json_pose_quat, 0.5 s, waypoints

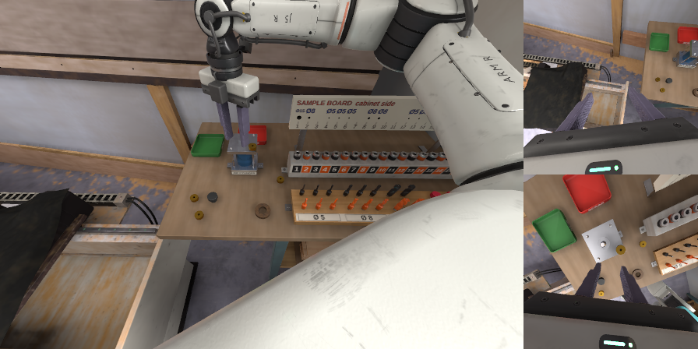R 520 -146 181, 0 -1 -100, -86 -50 1, 46. L 450 310 325, 49 -9 -87, -17 -99 1, 85. Base. Head -26 50. Camera 139 -34 489, 57 -29 -77, -45 -90 0
{"right": {"position": [0.520, -0.146, 0.181], "rotation": [0.003, 0.867, -0.499, 0.000], "gripper": 0.046}, "left": {"position": [0.450, 0.310, 0.325], "rotation": [0.025, 0.962, -0.080, 0.258], "gripper": 0.085}, "base": [0.000, 0.000, 0.000], "head": [-0.462, 0.874]}

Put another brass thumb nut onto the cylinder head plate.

{"right": {"position": [0.514, -0.069, 0.128], "rotation": [0.003, 0.999, -0.042, 0.000]}}
